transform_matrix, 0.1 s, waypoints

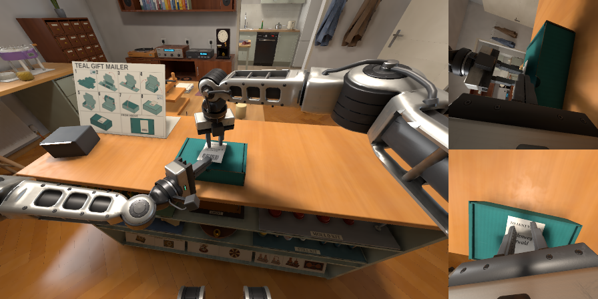R 528 34 82, 17 5 -98, 28 -96 0, 30. L 435 53 83, 79 -60 -9, -10 1 -99, 0. Base. Head 0 42. Camera 123 0 413, 74 0 -67, 0 -100 0
right matrix: 0.947 0.276 0.167 0.528 0.272 -0.961 0.048 0.034 0.174 0.000 -0.985 0.082; gripper: 0.030
left matrix: -0.603 -0.099 0.792 0.435 -0.796 0.011 -0.605 0.053 0.051 -0.995 -0.086 0.083; gripper: 0.000
base: 0.000 0.000 0.000
head: 0.002 0.732

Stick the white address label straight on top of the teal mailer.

right matrix: 0.947 0.277 0.166 0.528 0.273 -0.961 0.048 0.034 0.172 0.000 -0.985 0.075
left matrix: -0.604 -0.102 0.791 0.435 -0.796 0.011 -0.606 0.053 0.053 -0.995 -0.087 0.084
head: 0.004 0.729
